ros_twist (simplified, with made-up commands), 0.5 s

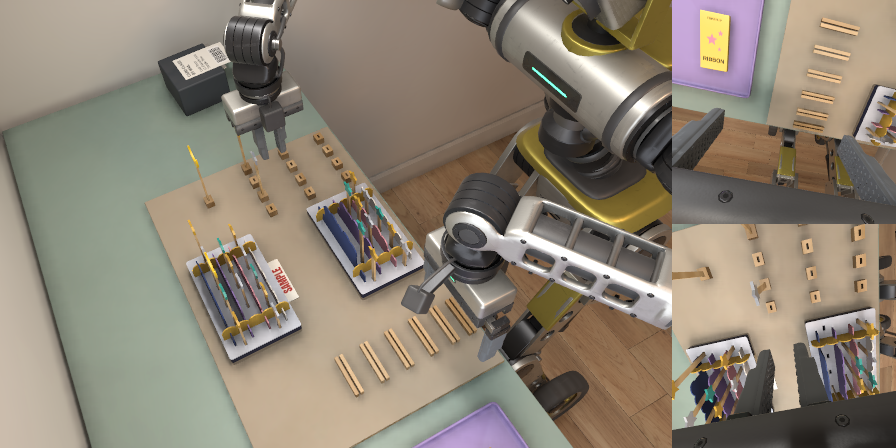R 477 -209 188, 0 1 -100, -100 1 0, 20. L 404 207 221, 0 0 -100, -2 -100 0, 110. Base. Camera 684 481 920, -24 -55 -80, -88 47 -6

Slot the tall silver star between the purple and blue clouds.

right_twist: {linear: {x: 0.032, y: -0.095, z: -0.060}, angular: {x: 0.00, y: 0.00, z: 0.00}}
right_gripper: {position: 0.020}
left_twist: {linear: {x: 0.000, y: 0.000, z: 0.000}, angular: {x: 0.00, y: 0.00, z: 0.00}}
left_gripper: {position: 0.110}
cmd_vel: {linear: {x: 0.000, y: 0.000}, angular: {z: 0.000}}
